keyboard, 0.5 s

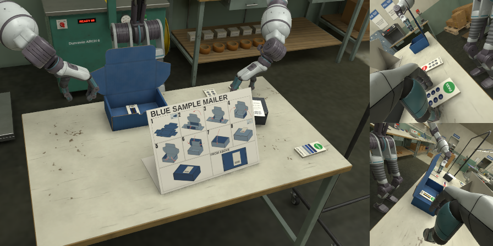R -343 857 1200, -2 100 6, 94 0 35, 51, tips 21 23 153, 30 94 154, 6 94 154. L 361 999 1514, 0 100 0, 88 0 47, 67, tips 22 -17 153, 30 -104 154, 6 -104 154. Base. Camera 1019, 5 62 78, 100 -8 0

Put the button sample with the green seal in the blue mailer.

R> s1 x1 L> r2 x10 thumb 0 -11 -1 index 0 8 0 middle 0 8 -1
